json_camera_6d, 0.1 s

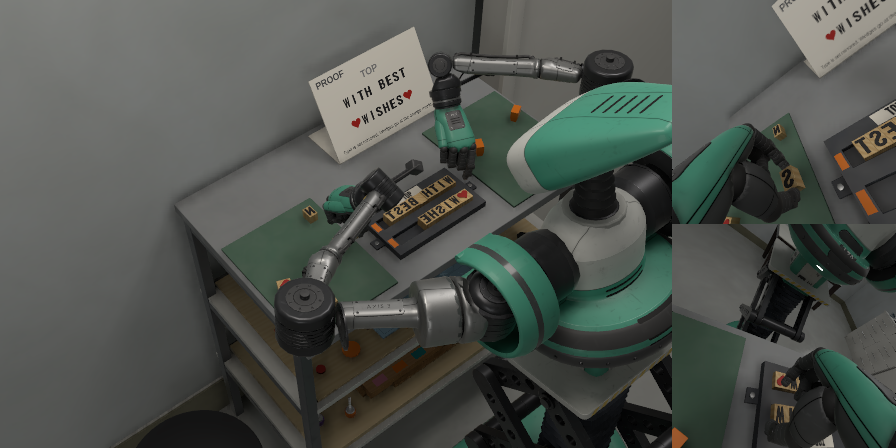R 265 -126 1966, 4 66 75, 28 71 -65, 29, tips 15 16 124, 15 77 125, 6 43 74, -10 40 66, -22 40 58. L 34 3 1855, 4 66 75, 66 54 -52, 14, tips 15 -26 124, 15 -63 126, 7 -45 63, -10 -43 55, -22 -42 51. Base. Camera 2315, -5 -66 -75
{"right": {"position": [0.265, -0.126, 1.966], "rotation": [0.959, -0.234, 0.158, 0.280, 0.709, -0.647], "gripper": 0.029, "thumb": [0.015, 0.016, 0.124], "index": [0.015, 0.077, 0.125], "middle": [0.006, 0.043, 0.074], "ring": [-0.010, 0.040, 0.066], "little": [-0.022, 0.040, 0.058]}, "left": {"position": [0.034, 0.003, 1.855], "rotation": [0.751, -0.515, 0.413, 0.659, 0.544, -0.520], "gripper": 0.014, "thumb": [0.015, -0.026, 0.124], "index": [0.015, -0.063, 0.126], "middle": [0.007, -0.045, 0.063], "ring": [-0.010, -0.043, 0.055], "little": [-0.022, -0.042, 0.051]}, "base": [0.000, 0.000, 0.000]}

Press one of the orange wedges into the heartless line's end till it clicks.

{"right": {"position": [0.307, -0.174, 2.004], "rotation": [0.995, -0.100, 0.025, 0.091, 0.741, -0.665], "gripper": 0.029, "thumb": [0.015, 0.016, 0.124], "index": [0.015, 0.077, 0.125], "middle": [0.006, 0.043, 0.074], "ring": [-0.010, 0.040, 0.066], "little": [-0.021, 0.040, 0.059]}, "left": {"position": [0.071, -0.005, 1.862], "rotation": [0.763, -0.507, 0.401, 0.645, 0.553, -0.527], "gripper": 0.000, "thumb": [0.016, -0.039, 0.121], "index": [0.017, -0.049, 0.121], "middle": [0.007, -0.045, 0.063], "ring": [-0.010, -0.044, 0.055], "little": [-0.021, -0.041, 0.052]}, "base": [0.000, 0.000, 0.000]}
